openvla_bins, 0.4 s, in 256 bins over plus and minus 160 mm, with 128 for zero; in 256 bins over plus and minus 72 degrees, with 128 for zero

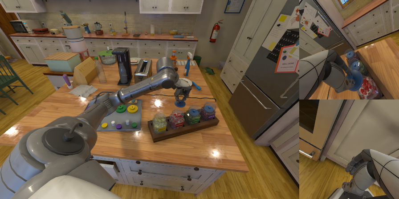R 220 1072 476, 0 76 65, -23 63 -74, 30, tips 15 28 134, 25 74 135, 6 74 135, -11 74 131. L 177 6 660, 0 77 64, -95 19 -23, 3, tips 16 -37 134, 17 -63 135, 7 -49 67, -11 -47 60. Base. Head 35 40. Camera 1598, 0 -76 -65

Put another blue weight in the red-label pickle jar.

128 128 128 128 128 128 73 128 128 128 128 128 128 128 128 128 128 128 128 129 167 161 128 128 128 0 128 128 128 128 128 128 128 128 128 128 128 128 128 128 128 128 128
